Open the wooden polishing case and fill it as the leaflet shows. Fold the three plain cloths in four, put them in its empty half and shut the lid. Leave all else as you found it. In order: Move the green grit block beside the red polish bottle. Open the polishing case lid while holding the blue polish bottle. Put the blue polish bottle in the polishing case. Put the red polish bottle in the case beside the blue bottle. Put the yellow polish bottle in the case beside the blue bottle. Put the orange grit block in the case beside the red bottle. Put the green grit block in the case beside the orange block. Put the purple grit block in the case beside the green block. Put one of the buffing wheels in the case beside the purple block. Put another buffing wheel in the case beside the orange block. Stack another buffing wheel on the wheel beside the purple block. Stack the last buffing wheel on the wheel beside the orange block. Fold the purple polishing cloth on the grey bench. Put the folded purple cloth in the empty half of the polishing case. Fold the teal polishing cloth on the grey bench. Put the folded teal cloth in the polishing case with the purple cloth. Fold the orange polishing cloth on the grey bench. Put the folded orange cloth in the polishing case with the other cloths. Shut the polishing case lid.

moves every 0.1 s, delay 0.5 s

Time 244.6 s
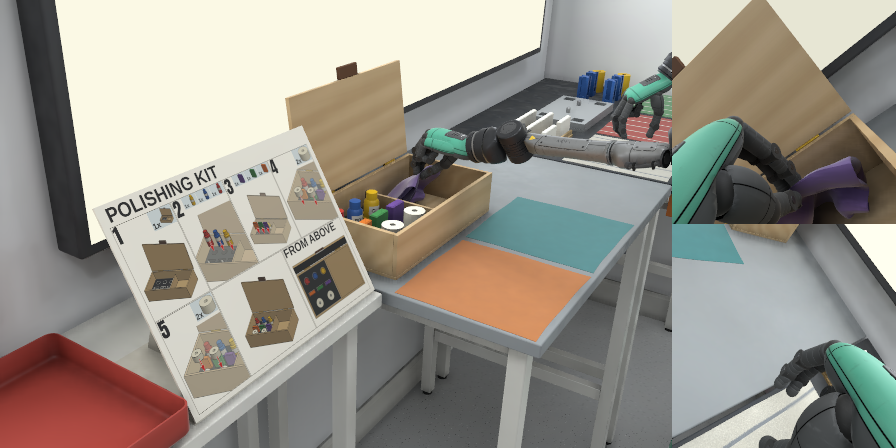C524 R674633670500600500400500501046t515516624i524578626m507578626r490540566l479539560e779594692 L544635608455584531568555452000t515464625i523449625m508450626r490458556l478458551e638592519

L506508496
L505506497498500498500
hold
hold
hold
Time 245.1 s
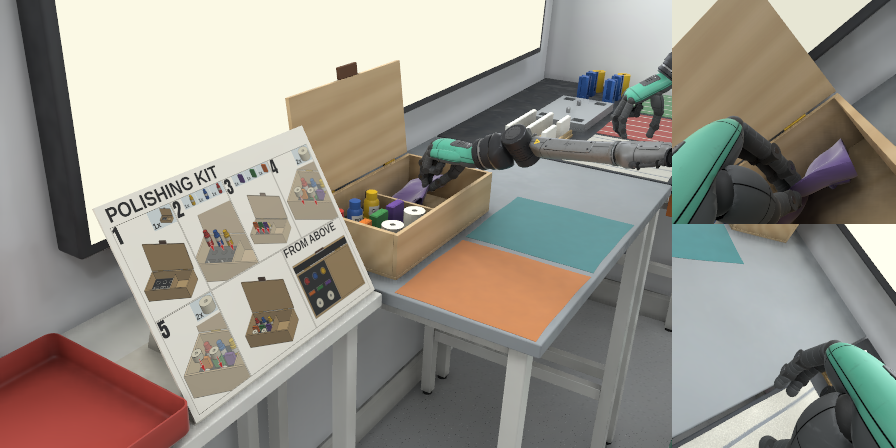C524 R674633670500600500400500501046t515516624i524578626m507578626r490540566l479539560e779594692 L548640605461588527572547449000t515464625i523449625m508450626r490458556l478458551e638590516

hold
L500500500
L500501500500500499500
L501502500498500497500
L501503500497500495500
L501504499495500492500
L502506498493500490500
L502506498493500490500
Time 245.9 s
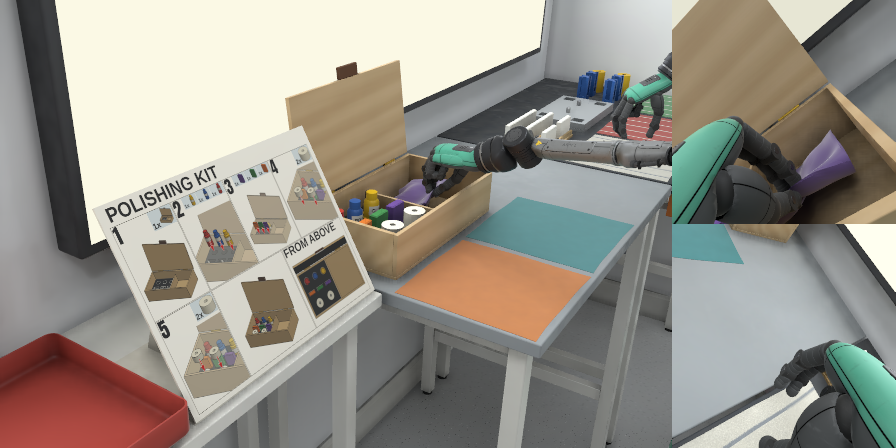C524 R674633670500600500400500501046t515516624i524578626m507578626r490540566l479539560e779594692 L549641604463589526573546448000t515464625i523449625m508450626r490458556l478458551e638589516

L502506499493500491500
L502505498494500492500
L502504499496500494500
hold
hold
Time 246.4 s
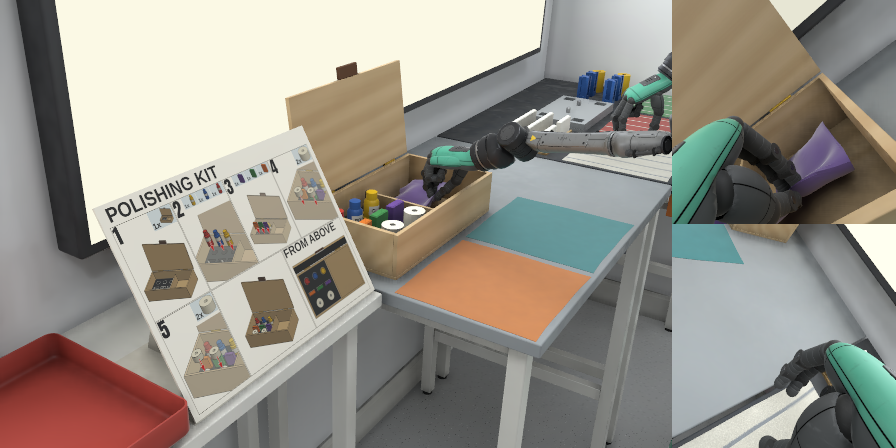C524 R674633670500600500400500501046t515516624i524578626m507578626r490540566l479539560e779594692 L550644603474595519577532445000t515464625i523449625m508450627r490458556l478458551e636584520

hold
hold
hold
Lt502481493i499507497m498508495r500500501l500500501
L500499500499500499500t501491497i500499499m499499497r500501504l501503503
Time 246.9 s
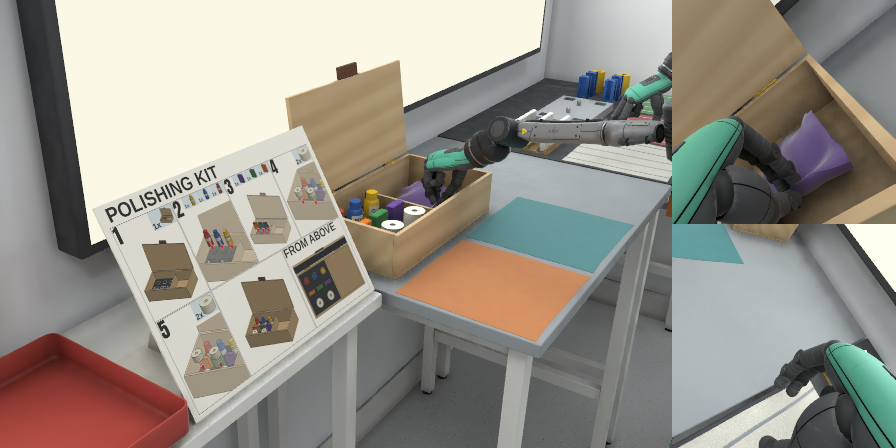C524 R674633670500600500400500501046t515516624i524578626m507578626r490540566l479539560e779594692 L551646603483598512580521443000t515464625i523449625m508450627r490458556l478458551e635583523

Lt501495499i500498500m499497499r500502508l501502505
L499498501499500499500t500502499i500492500m499491499r500501505l501502507
Lt500500499i500496500m499496499
L500499500499500499500t500507499i500491500m499491499r500500502
L500499500t500502500i500497500m500498500l500500502
L500496500500500499500t500507500i500493500m500494500r500500502
L500493500500500499500t500503500i500497500m500498500r500500502
L501489499t500508500i500493500m500493500
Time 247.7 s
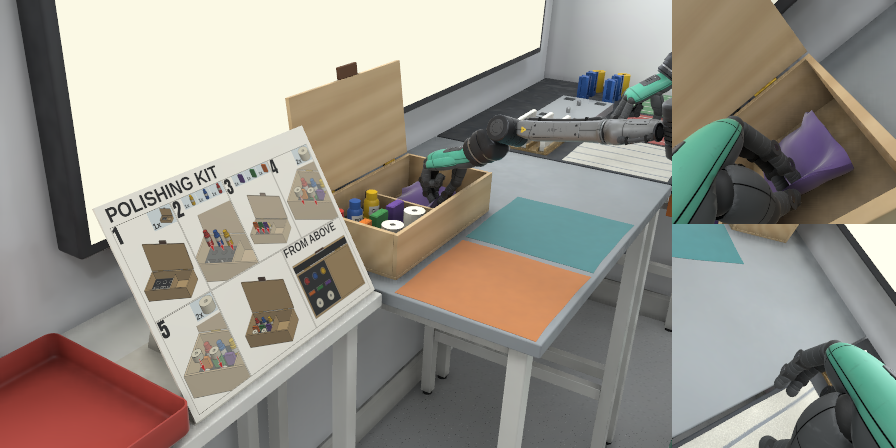C524 R674633670500600500400500501046t515516624i524578626m507578626r490540566l479539560e779594692 L551646603484598511580519443005t515463624i523443625m506443625r490459563l479461558e635583524

L502486499t500503500i500498500m500497500e499491496
L502484499t500507500i500494500m500494500
L502483499t500502500i500498500m500498500
L503482499501500501500t500506500i500495500m500494500
L504479499502500503500t500503500i500498500m500497500
